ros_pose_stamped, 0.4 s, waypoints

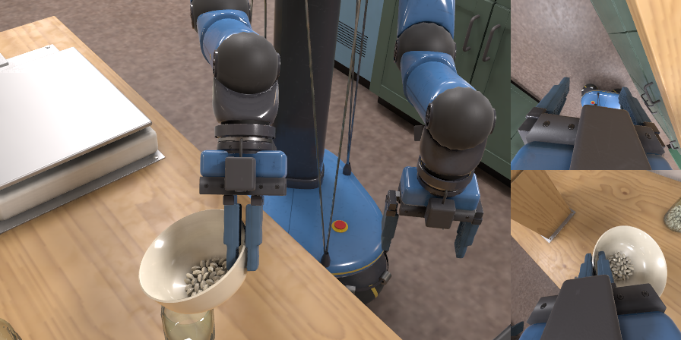R 846 -22 1022, 70 8 -71, 5 -100 -6, 12. L 683 215 902, 0 0 -100, 0 -100 0, 94. Camera 1276 45 1557, -73 -9 -67, -13 99 1
right_pose: {position: {x: 0.8459, y: -0.0220, z: 1.0224}, orientation: {x: -0.926, y: -0.010, z: -0.377, w: 0.039}}
right_gripper: {position: 0.0117}
left_pose: {position: {x: 0.6829, y: 0.2154, z: 0.9022}, orientation: {x: -1.000, y: 0.000, z: 0.001, w: 0.000}}
left_gripper: {position: 0.0940}

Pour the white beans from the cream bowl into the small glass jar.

right_pose: {position: {x: 0.8640, y: 0.0250, z: 1.0355}, orientation: {x: -0.918, y: 0.044, z: -0.377, w: 0.117}}
right_gripper: {position: 0.0000}
left_pose: {position: {x: 0.6826, y: 0.2155, z: 0.9024}, orientation: {x: -1.000, y: 0.000, z: 0.000, w: 0.000}}
